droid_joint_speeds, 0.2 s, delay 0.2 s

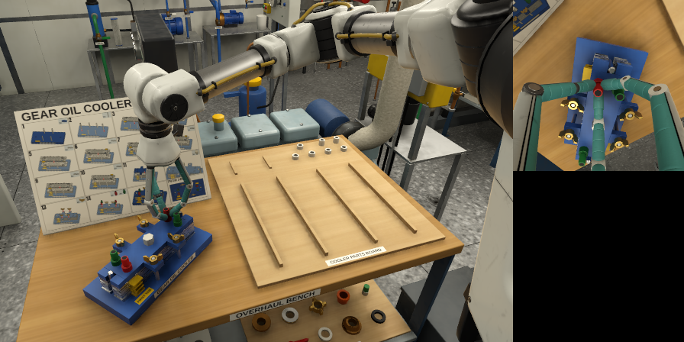R joints 61 67 -77 109 74 -79 -95, 512 -379 947, 3 2 -100, -74 67 -1, 8, tips 0 -11 198, 9 5 198, -8 5 198. Torso joints 498. Base. Camera 244 213 1483, 9 -82 -56, -99 -12 1

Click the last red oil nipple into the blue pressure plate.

[0.06, 0.05, 0.05, 0.08, 0.05, -0.09, 0.02, 1.00, 0.000, 0.000, 0.000, 0.000, 0.000, 0.000, 0.000, 0.000, 0.000, 0.000, 0.000, 0.000, 0.00]
